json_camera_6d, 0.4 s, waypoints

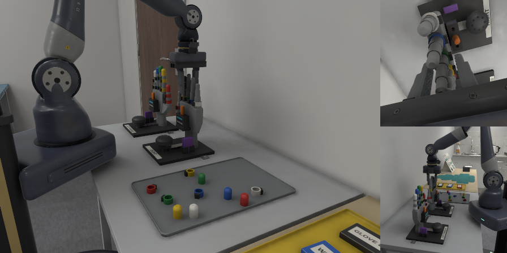R -6 -124 907, 0 95 31, -89 14 -44, 38. Base. Camera 362, 0 -95 -30
{"arm": {"position": [-0.006, -0.124, 0.907], "rotation": [0.465, 0.272, -0.842, -0.885, 0.144, -0.442], "gripper": 0.038}, "base": [0.000, 0.000, 0.000]}

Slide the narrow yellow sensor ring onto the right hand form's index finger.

{"arm": {"position": [-0.006, -0.189, 0.857], "rotation": [0.465, 0.272, -0.842, -0.885, 0.143, -0.443], "gripper": 0.038}, "base": [0.000, 0.000, 0.000]}
